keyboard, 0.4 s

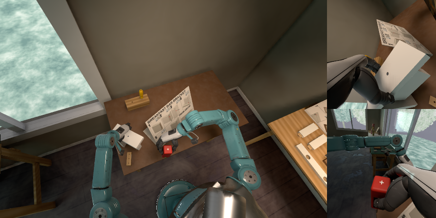R 72 765 151, -4 83 -56, -99 4 12, 36, tips 7 21 123, 21 70 126, 5 74 126. L -169 893 270, -8 100 4, -47 -1 -88, 69, tips 13 -7 124, 22 -91 125, 5 -92 125. Base. Camera 1910, 7 89 45, 100 -7 0

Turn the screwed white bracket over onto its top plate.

R> x15 L> a19 r3 w10 q16 l1 x15
